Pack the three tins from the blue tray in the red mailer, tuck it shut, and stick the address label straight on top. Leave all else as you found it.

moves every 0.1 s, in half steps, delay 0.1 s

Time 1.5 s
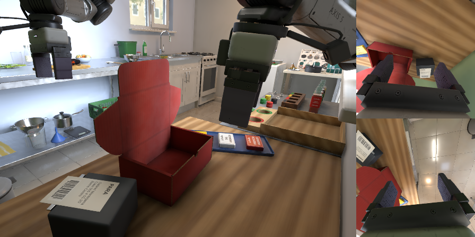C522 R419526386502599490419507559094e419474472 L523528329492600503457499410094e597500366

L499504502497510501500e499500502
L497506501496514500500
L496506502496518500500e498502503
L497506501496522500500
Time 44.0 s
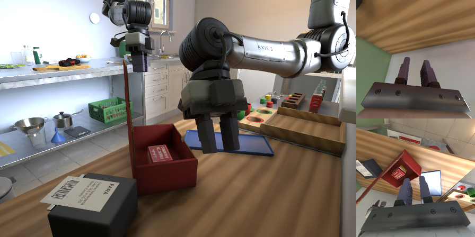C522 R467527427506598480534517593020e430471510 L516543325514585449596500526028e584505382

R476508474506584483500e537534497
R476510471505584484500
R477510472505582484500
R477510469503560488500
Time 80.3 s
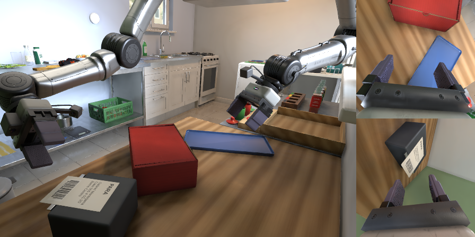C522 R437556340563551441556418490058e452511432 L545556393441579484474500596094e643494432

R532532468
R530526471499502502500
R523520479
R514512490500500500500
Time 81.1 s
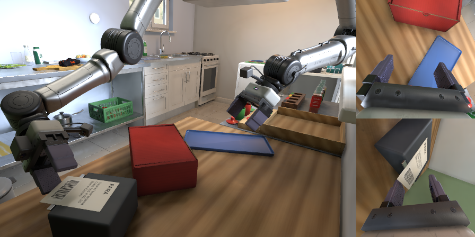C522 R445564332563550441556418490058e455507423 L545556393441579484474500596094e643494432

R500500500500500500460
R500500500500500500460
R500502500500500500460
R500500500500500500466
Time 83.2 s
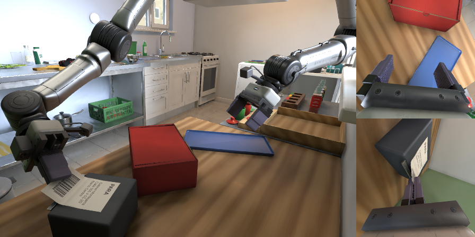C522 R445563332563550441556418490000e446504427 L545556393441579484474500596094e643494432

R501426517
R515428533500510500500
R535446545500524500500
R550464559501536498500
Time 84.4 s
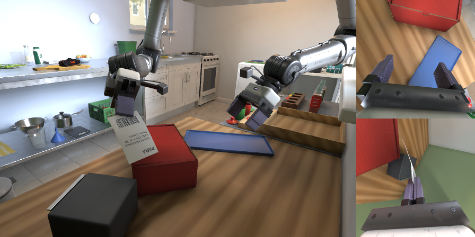C522 R470543364511550414537418457000e471523485 L545556393441579484474500596094e643494432

R556502573500548500500
R550504567500544500500
R538504549502534501500
R523502531502520501500e584466509
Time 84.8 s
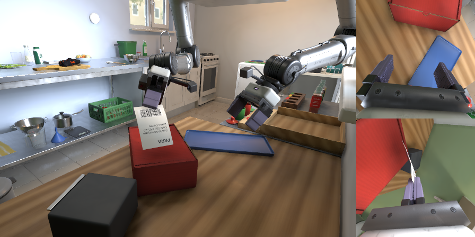C522 R482543380482550415520417447000e515518497 L545556393441579484474500596094e643494432

Re529486506
R501502503500502500500
hold
hold
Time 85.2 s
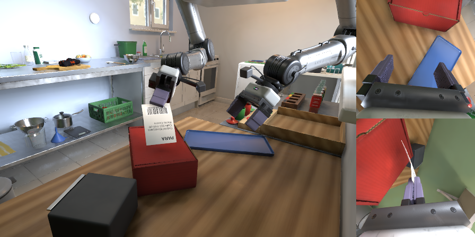C522 R484543384474550418515418445000e526513498 L544556393441579484474500596094e643494432

R500500500
R500502500
R499516502
R499536506
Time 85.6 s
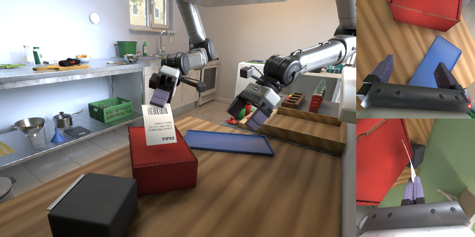C522 R485543384474550418515418445000e526513498 L545556393441579484474500596094e643494432

R496546514
R495550520
R494552525
R494550525
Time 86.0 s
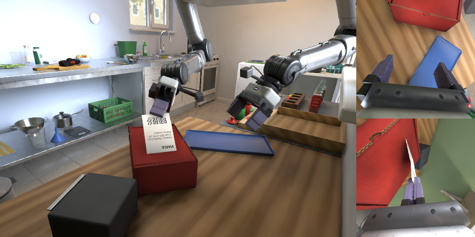C522 R484552387474550418515418445000e524513500 L545556393441579484474500596094e643494432

R496542518
R497530508501500498514
R499516502
R500504500500500500500
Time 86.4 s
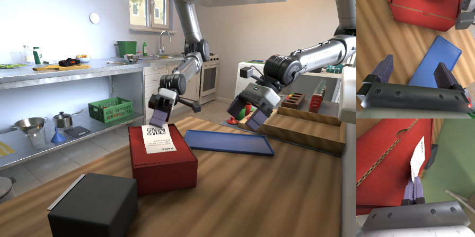C522 R483562390474550418515418445000e521514502 L545556393441579484474500596094e643494432

R500500500
hold
hold
hold
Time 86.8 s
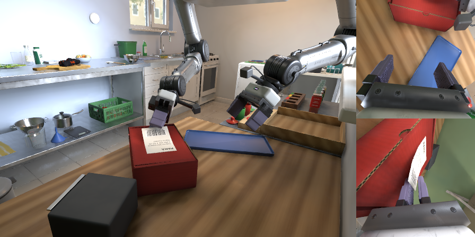C522 R483562390474550418515418445014e521514502 L545556393441579484474500596094e643494432

hold
hold
R498500511
R495500520
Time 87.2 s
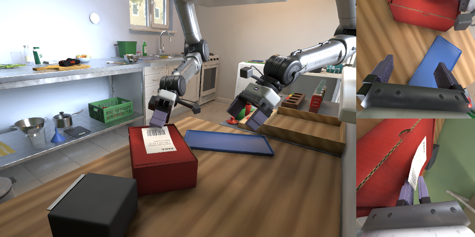C522 R483562390474550418515418445014e521514502 L545556393441579484474500596094e643494432

R493500531
R492500532
R491502530
R491500525
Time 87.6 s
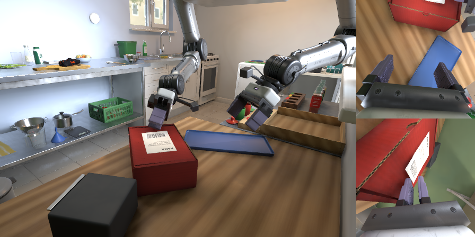C522 R482562396474550418515418445014e519512507 L545556393441579484474500596094e643494432

R496498514
R500500504
hold
hold
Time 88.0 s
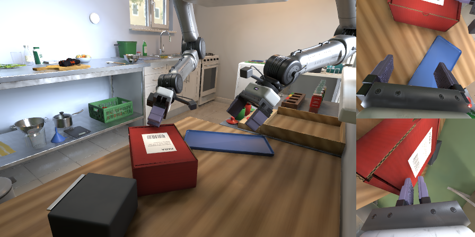C522 R480562400474550418515418445014e518511510 L545556393441579484474500596094e643494432

R502496485505502489500e490510489
R507490466510502476500e485520474
R510486450515500469500e488526455
R515488438516500467500e493528439
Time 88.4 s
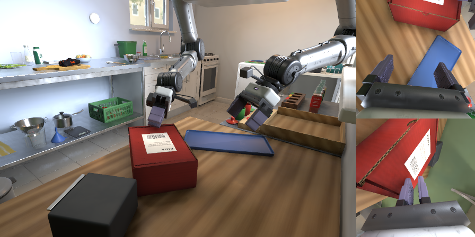C522 R481561396478555420508419442014e516513508 L545556393441579484474500596094e643494432

R521494421513500475500
R524500404509500482500
R525506403
R521510417502500497500
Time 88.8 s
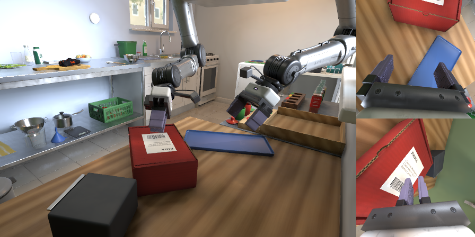C522 R485560380489566426492425435014e517519491 L545556393441579484473500596094e643494432

R513522452
R506530483
R500524500
R499506502
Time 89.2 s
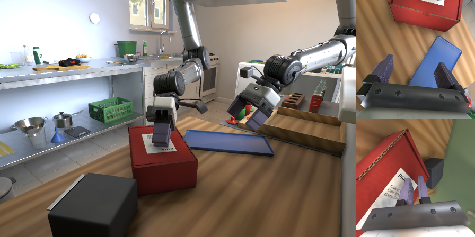C522 R488564368490567426491426434014e519521478 L545556393441579484474500596094e643494432

R500490504
R497478512
R491482537
R486496557
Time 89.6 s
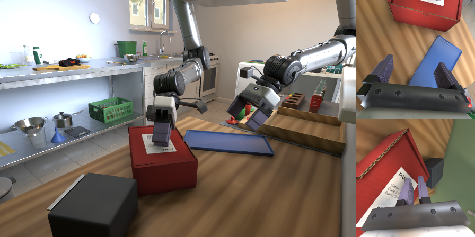C522 R488562369490567426491425434014e519521479 L545556393441579484474500596094e643494432

R486514545
R493524519e483502520
R500520500e488502504
R500504500
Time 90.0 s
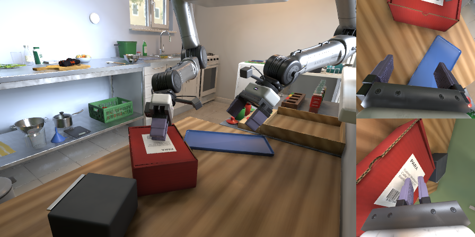C522 R486565377490567426491426434014e516520487 L545556393441579484474500596094e643494432

R501492503
R498480511
R492480535
R487494555
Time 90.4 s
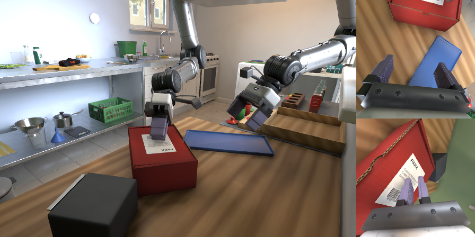C522 R486563378490567426491425434014e516520489 L545556393441579484474500596094e643494432

R489514545
R493526519
R497520501
hold
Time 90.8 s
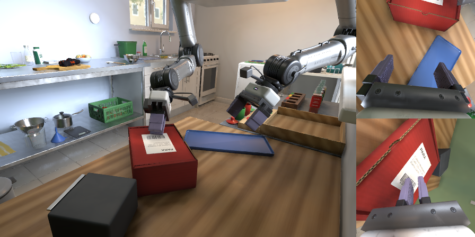C522 R484565386491567426491426434014e514518496 L545556393441579484474500596094e643494432

hold
R501480506
R502454513500500500540
R502434523500500500540
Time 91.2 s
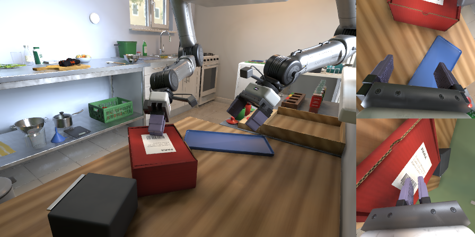C522 R484563387490567426491425434014e514518497 L545556393441579484474500596094e643494432

R505426534500500500540
R506424539500500500540e514480542
R507430542500500500540e510478541
R504444535500500500540e509480534
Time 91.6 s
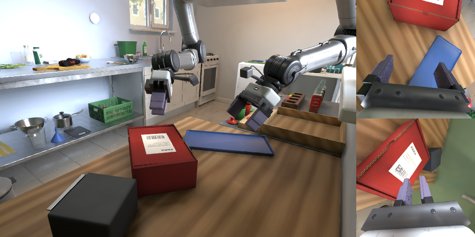C522 R484548393490567426491425434025e518514504 L545556393441579484474500596094e643494432

R503460525500500500540e507484523
R502480513500500500540e503492514
R501494503500500500540e500498504
R500500500500500500533
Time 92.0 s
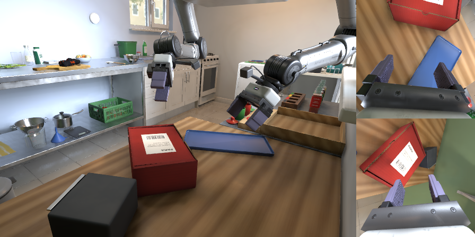C522 R485539399490567426491426434061e519511509 L545556393441579484474500596094e643494432

hold
hold
R500500500
hold
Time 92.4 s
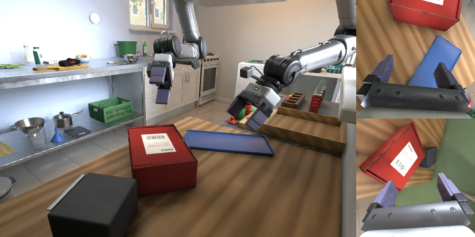C522 R485539399490567426491426434094e519511510 L545556393441579484474500596094e643494432

hold
hold
hold
hold
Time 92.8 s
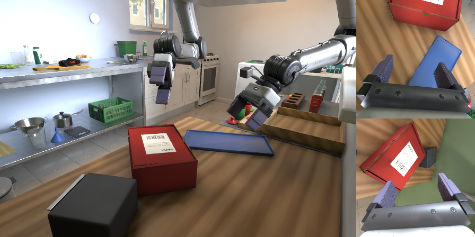C522 R485539399490567426491426434094e519511510 L545556393441579484474500596094e643494432

hold
hold
hold
hold
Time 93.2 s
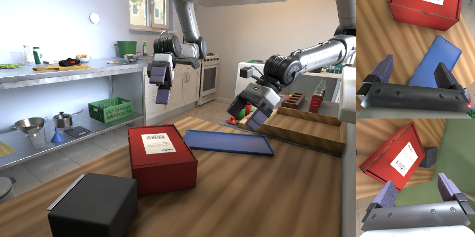C522 R485539399490567426491426434094e519511510 L545556393441579484474500596094e643494432

done
